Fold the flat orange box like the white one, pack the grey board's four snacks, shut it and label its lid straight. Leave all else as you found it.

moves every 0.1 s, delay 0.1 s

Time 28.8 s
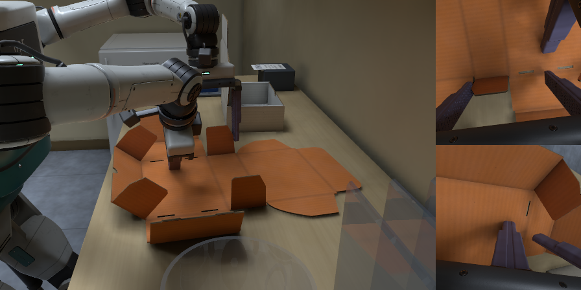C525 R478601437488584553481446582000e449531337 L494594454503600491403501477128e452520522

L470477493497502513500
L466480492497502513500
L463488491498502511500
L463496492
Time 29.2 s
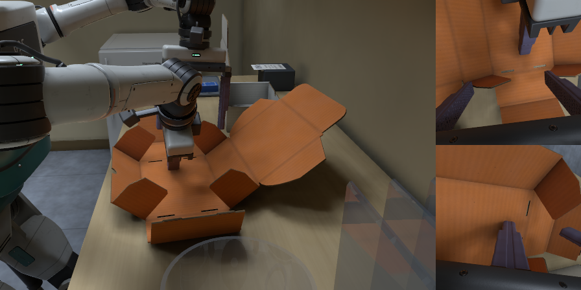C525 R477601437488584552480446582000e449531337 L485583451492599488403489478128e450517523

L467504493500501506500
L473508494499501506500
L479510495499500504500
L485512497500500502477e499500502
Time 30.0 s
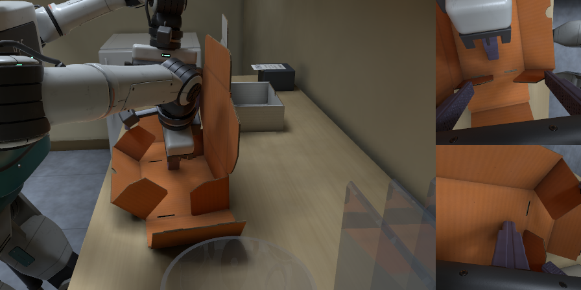C525 R477601437488584552480446582000e449531337 L470584448489599488403487478127e449515525

L508515503503500495460
R500509496 L507517502504499487475
R504493478 L502519499503499489500
R508475458 L499522494
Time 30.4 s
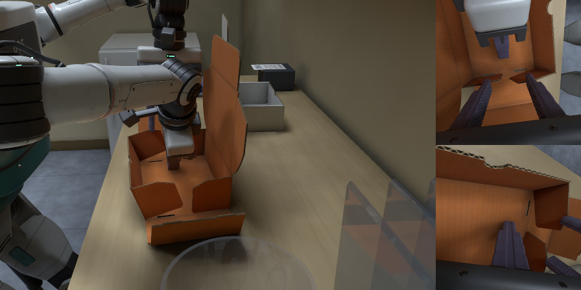C525 R477601437488584553480446582000e449531337 L475584449499599490403496477062e448514525

R510460449 L499523484
R509458449499500500510e475486474 L500524477
R510462447499500500509e476487478 L498523484
R511466444498500500528
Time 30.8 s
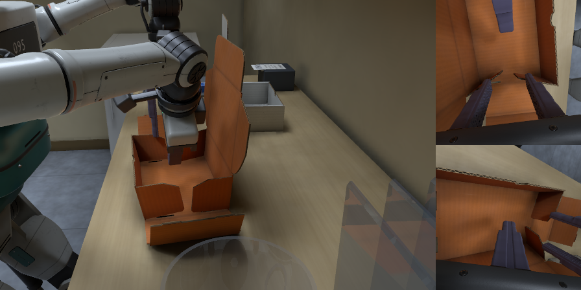C525 R480587418488585552481447583000e440528326 L477585442503599489403500477061e450514520

R511475441497500500500
R512484438496500500540
R514490435496499500533e487498490
R514495435496499500515e489499492
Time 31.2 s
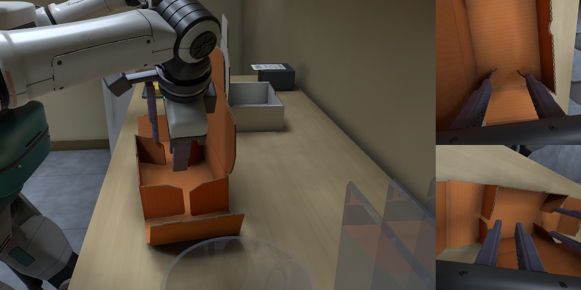C525 R485575392489586549481450584035e431526318 L478586441503599489403501476062e450514519

R514505436497500500500e491502493
R513514441e494509494
R508512463498500500500e498508497 L493516503503502502500
R503505487e500505499
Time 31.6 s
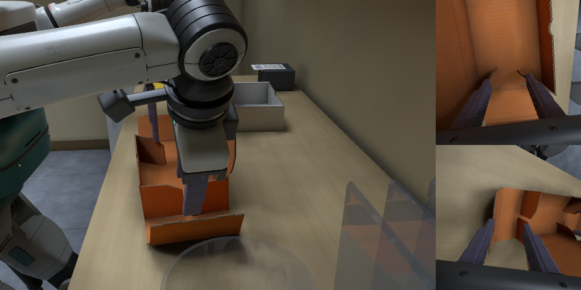C525 R491576365489588547480452586050e427527314 L478586441504599489403501476062e450514519

hold
R500501500
hold
hold
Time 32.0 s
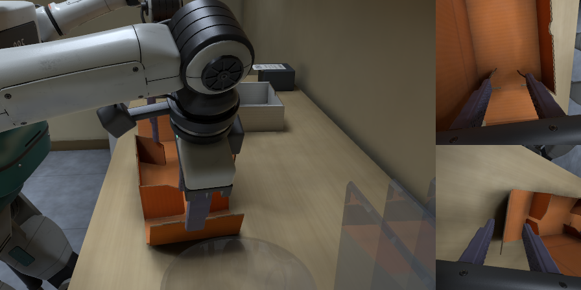C525 R492578362489588545480453586050e427529314 L478586441503599489403501476062e451514519

hold
R502501501
hold
hold
R500500500
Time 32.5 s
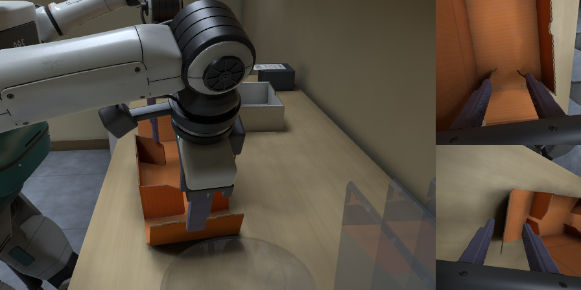C525 R492578362489589545480454586050e427529314 L478586441503599489403501476062e451514519

hold
R500507503
R499520509500501500500
R497530513
R497533514501501500500
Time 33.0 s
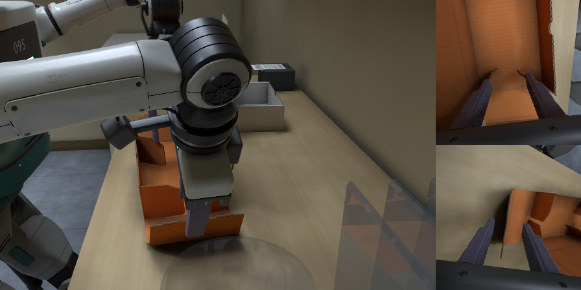C525 R492581364489589545480454586050e427530314 L478586441503599489403501476062e451514519

R498525510501501500475
R499512505
hold
hold
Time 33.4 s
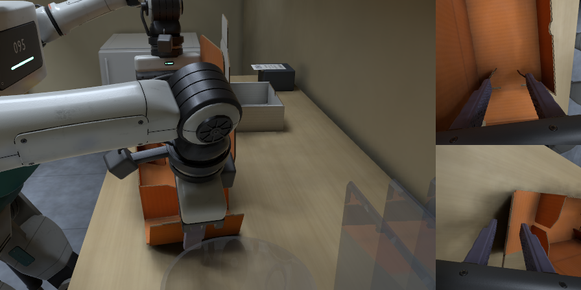C525 R490591368490588546482453586031e426534313 L478586441503599489403501476062e451514519

hold
R501500500
R501500500500500500475
hold
hold
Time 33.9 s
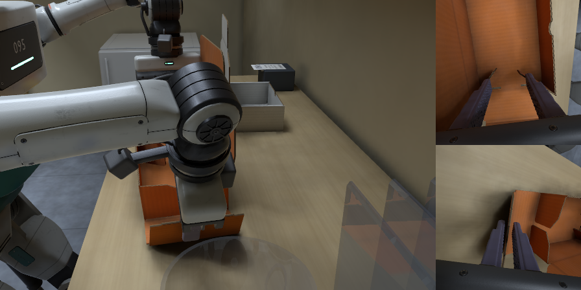C525 R491591368490588546482453586004e426534313 L478586441503599489403501476062e451514519

hold
hold
hold
R500496501496501500500
R500489505490501498500
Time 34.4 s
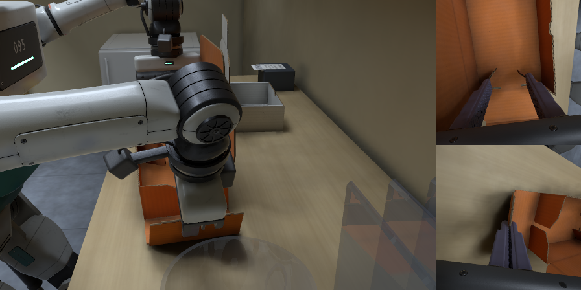C525 R490591368490588546481453586001e426534313 L478586441503599489403501476062e451514519

R499483508485501497500
R499482511485500497500
R499483513485500497500e511479513
R499484514485500497500
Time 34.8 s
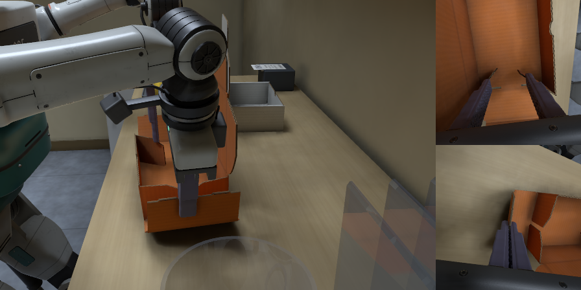C525 R490585371494596528480471594001e429528316 L478586441504599489403501476062e450514519

R498484516486500498500
R498486518486501498500
R497487519485501498500
R497489521485500498500 L494516503
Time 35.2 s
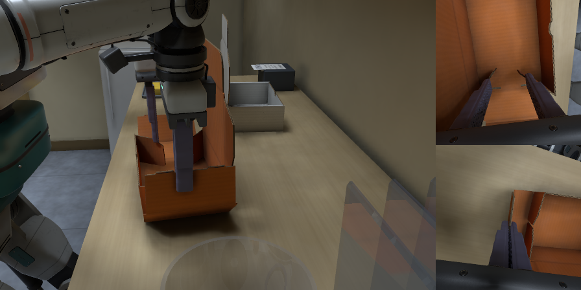C525 R488578379500600503479497598001e435519323 L478587441503599489403501476062e450514519

R498493516489500498500
R499497513
R501504504504501502500
R504512494511501503500
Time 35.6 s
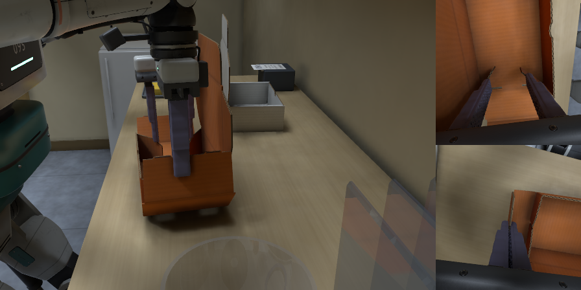C525 R487575382503599488479513597001e439513331 L478587441504599491403502475062e450514519

R505516486515501504500
R506517479515501504500
R506514483511501503523
R504506490
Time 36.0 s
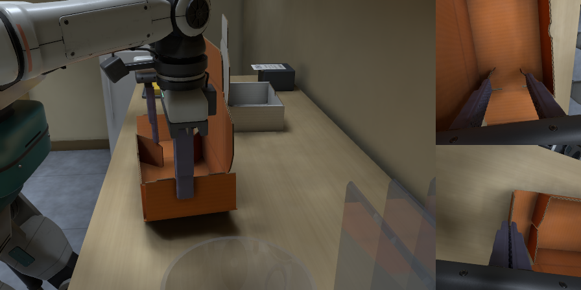C525 R489582376498600509478491597001e434521322 L478587441504599490403502475062e450514518

hold
hold
hold
hold
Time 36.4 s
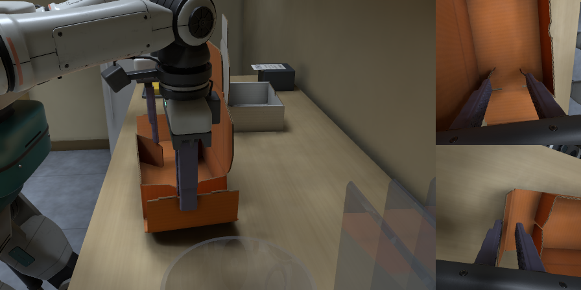C525 R489583374498599510479489597024e433523320 L478587441504599490403502476062e450514518

R500501500500500500525
hold
hold
hold
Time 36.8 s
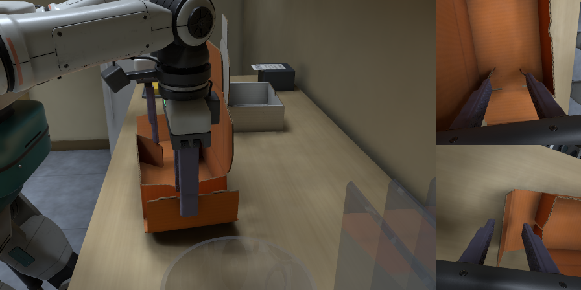C525 R489583374498599510479490597049e433523320 L478587441504599490403502476062e450514518

R501494500500500501505e500494502
R501481499
R501472498500500500505
R502470497
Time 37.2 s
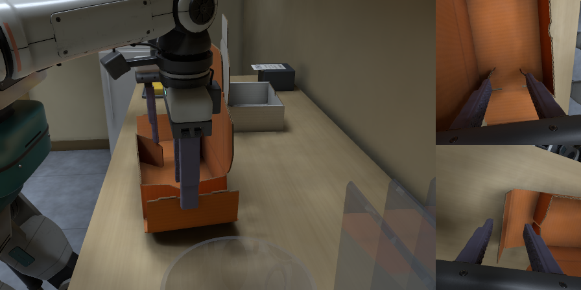C525 R489579374497599510479489597054e433521321 L478587441504599490403502476062e450514518

R503477495501508503506
R503490491502522507500
R504500489503532510507
R504503488504536512500e502500501
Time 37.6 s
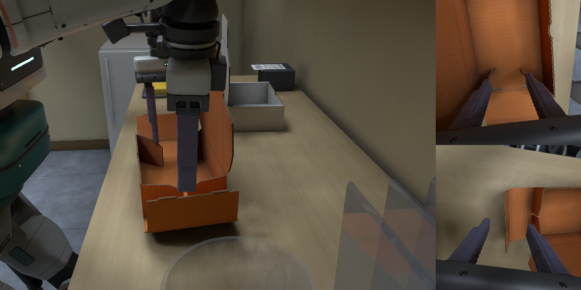C525 R490569371494599513501487599072e433518322 L478587441504599490403502476062e450514518

R505503488504536512506
R505502488503536511500
R505505488503535511506
R505506488504535511500
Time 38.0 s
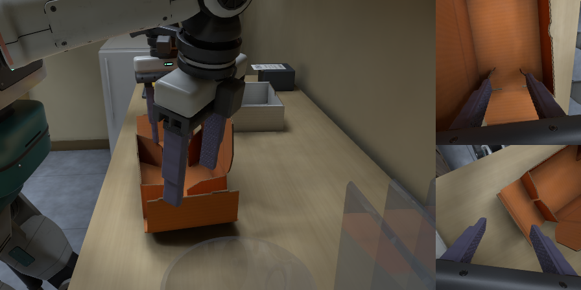C525 R492570365487596524555487582084e433519322 L478587441504599490403502476062e450514519

R505509488504536512505e495505494
R505513488504536512500e494505493
R506522488503535511505
R507537488503534510500
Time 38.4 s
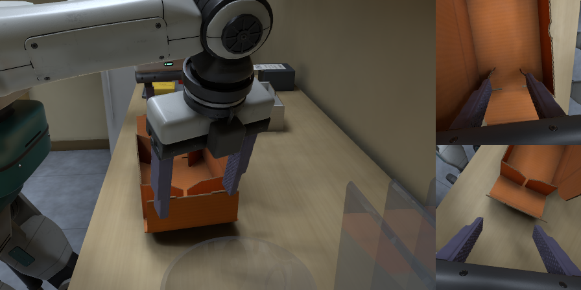C525 R494574361486592536588495547089e431521319 L478587441504599490403502476062e450514519

R506550495503527508500
R502559506502516505500
R499548510500507502500
R499523506
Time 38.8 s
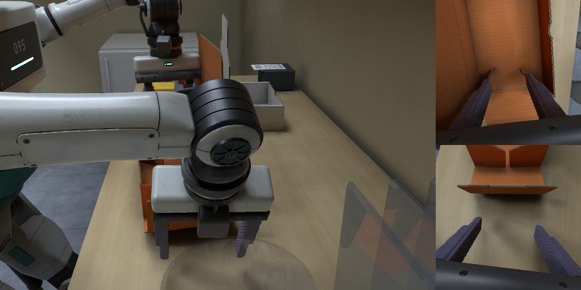C525 R495597360491589544599506509094e428530315 L478587441504599490403502476062e450514519

hold
R501500500500500500500
R501500500
R499499507500502503500e503495503
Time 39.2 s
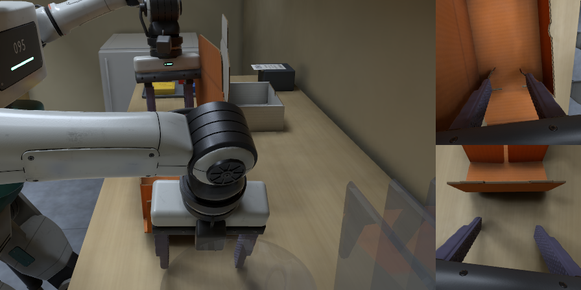C525 R495600361491589544600506507094e428532315 L478587441504599490403502476062e450514519

R495496518500506509500
R493493522498506514500
R493491517497504517500
R493490513496503518500
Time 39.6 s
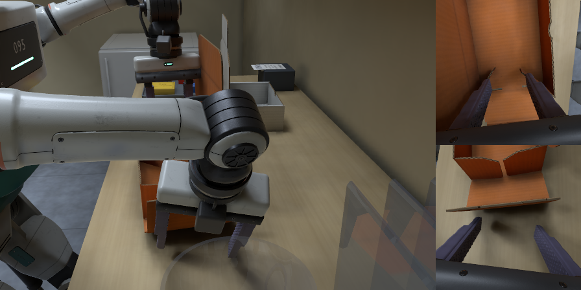C525 R493597368481588543598521501094e432530318 L478587441504599490403502476062e450514519

R492490512495502518500
R490488520496503517500
R488484532498506515500
R489482539500509508500e502489506
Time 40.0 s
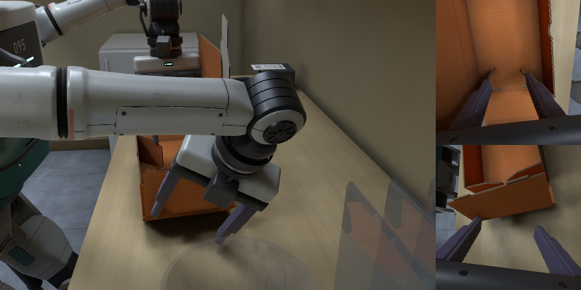C525 R489592375460583540589545494094e443528328 L477587441504599490403501476062e450514518

R491485541502512498500
R494491536502513490500
R497497528501512487500
R501502520499509485500
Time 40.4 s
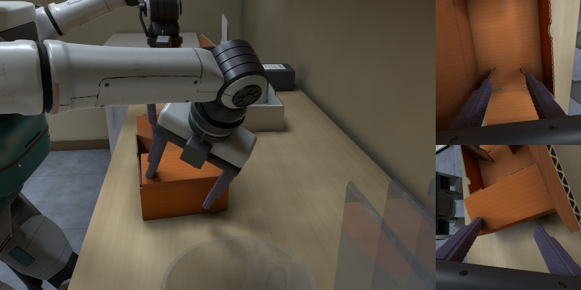C525 R485586391472584547589541480095e439523326 L477587441504599490403502476062e450514518

R504506512495505483500
R505507506492502483500
R506507501490499484500
R506506497489496485500 L494515502
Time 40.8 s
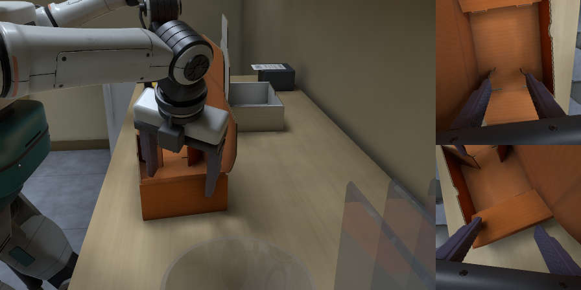C525 R485587396493590542594520472095e432520320 L478587441504599490403502476062e450514518

R505505497488496485500
R504503497487496485500
R503501496487496485500e496484504
R502500496487497485500
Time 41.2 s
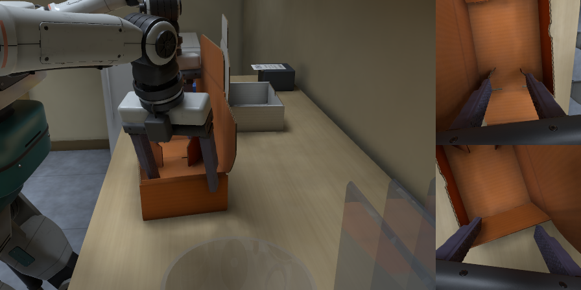C525 R487588395515596524597491476095e430515321 L478587441504599490403502476062e450514519

R502499495487497486500
R502499495487495488500
R503499495486490491500
R504502495486486495500
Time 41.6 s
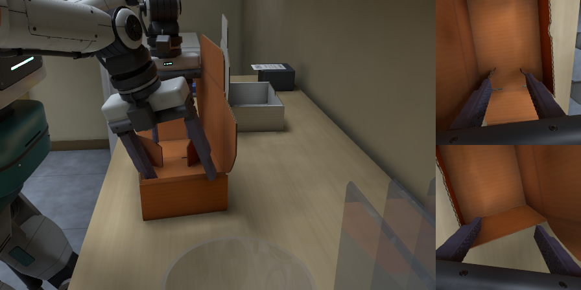C525 R487586396533594510594469485095e429509324 L477587441504599490403502476062e450514519

R505506494488486500500
R504513493490488503500
R502520491493492502500
R501525489e504505501
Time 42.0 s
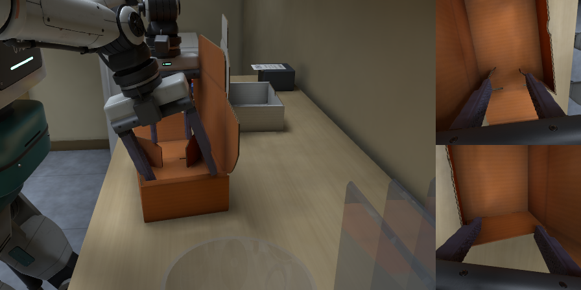C525 R487587396533594504594467505094e433506328 L477587440504599489403502476062e451514518

R499530489497497502500
R500524488
R503511486497501508500
R504503485
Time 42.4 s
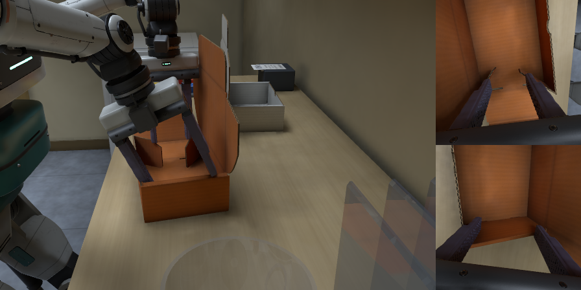C525 R487588396538592505592462510095e431507327 L477587440504599489403501476062e451514519

hold
R502510489
R499520490496500504500
R498524490
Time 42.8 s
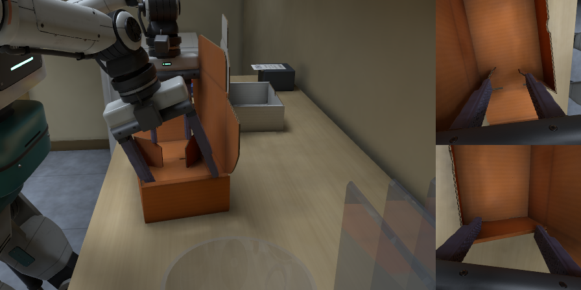C525 R488588395535594505593465509095e431507326 L477587440504599489403501477061e451514519

R498524489
R498524489
hold
hold
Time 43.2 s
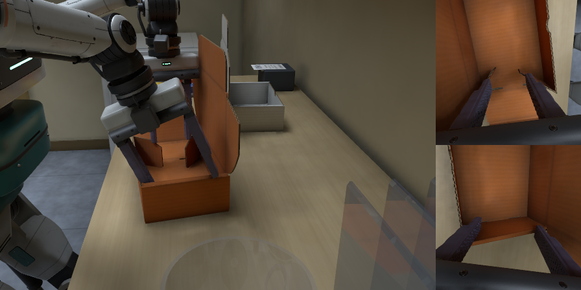C525 R488588395538592506592462508096e431508326 L477587440504599488403501477062e451514519

R501512492496499507500
R504503495496498508500e506495509
R505502495
R504505494496498505500
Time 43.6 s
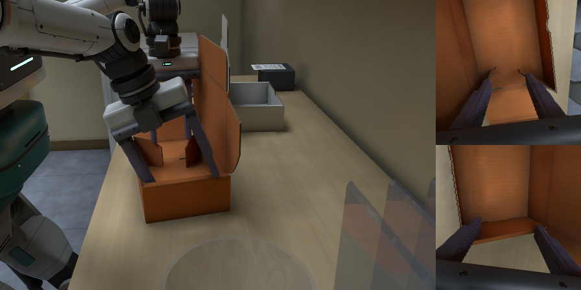C525 R488588395535594506593465509095e431507326 L477587440504599489403501477061e450514519

R501513493496498503500
R499520493496498503500
R498526493
R497529493496497504500
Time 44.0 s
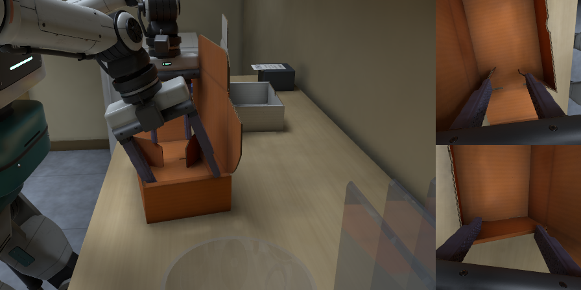C525 R488588395536593505593464510095e432507327 L477587440504599489403501476061e451514519

R497529493
R497527493
hold
hold
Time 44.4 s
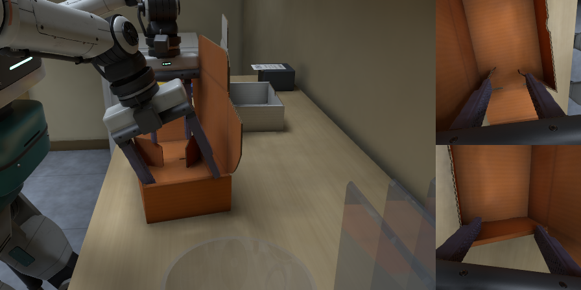C525 R488589395538593505592462511096e432507327 L477587440504599489403501477062e451514519

R500506495498499507500
R503488499500500509500 L497515506
R502482508508495513500 L496510514503499502500
R499484518518489515488 L494503522503497502500
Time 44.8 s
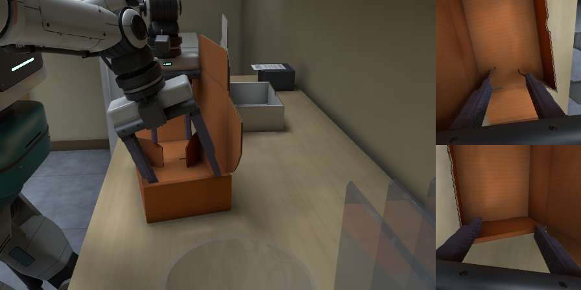C525 R489586396531595507594468509095e432507327 L477587441504599489403501477061e450514519

R494495520520488518500 L495493521
R491502519518489520476 L496485517502501501500
R488509523518489519500e515522503 L496483516499514496497
R488518525516490517500e517521507 L494488518497526490495
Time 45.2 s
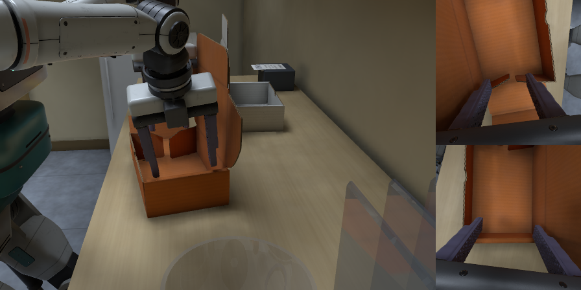C525 R486584405502593537598490519080e433516324 L475582448504599490402501478063e448513525

R491530523510494510500 L493493520496532488500
R494539518504498504500 L492495521495533488500e479509541
R496537510 L492496521495533488500e475512542
R499529503 L492496522495533487496
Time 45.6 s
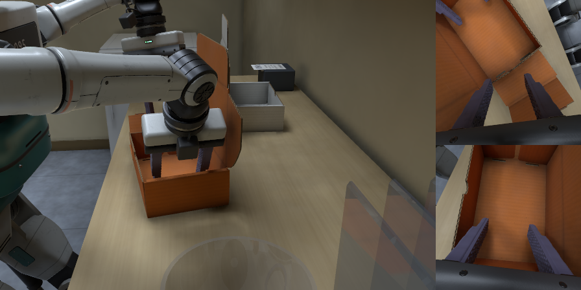C525 R482595413487587548597500526070e440524327 L472579456513597481403517518058e440514541

R500517500 L492498523495533488500
L492500524495533488500
L493503526495533488500
L492504527496533488497
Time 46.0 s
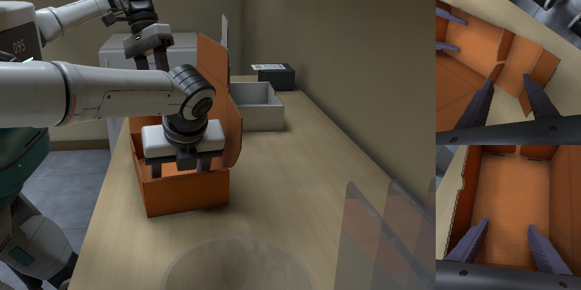C525 R482601414487586549597500526070e441527327 L468577467519591463433540563054e426524558

L492504527496533487500
L493505525496531488500
L496504516497520493500
hold
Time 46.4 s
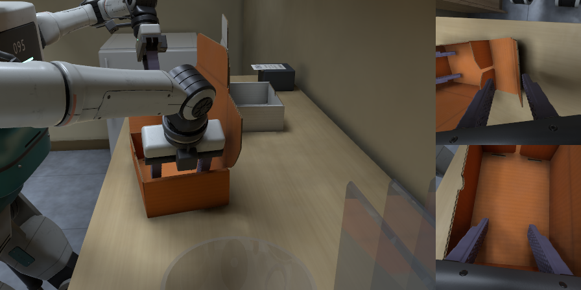C525 R482601414487586549597500526070e441527327 L464579479515585449475553581051e409534570

hold
hold
hold
hold
L502501501
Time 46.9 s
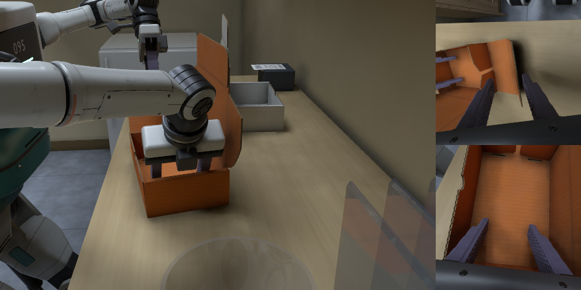C525 R482601414487586549597500526070e441527327 L464579479514585448478553582051e408535571

L503502501
hold
hold
hold
L493500503500498500500
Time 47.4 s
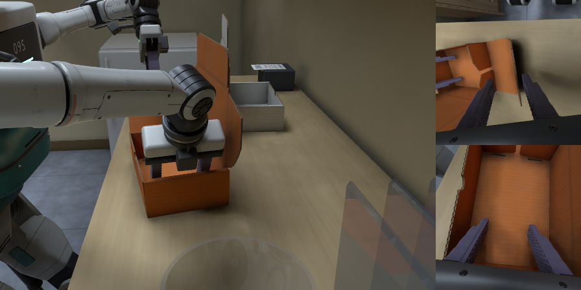C525 R482601414487586549597500526070e441527327 L464579479514585448478553582051e408535571

L486501505500496500500
L491511498e491499503
L502522488
L506528484
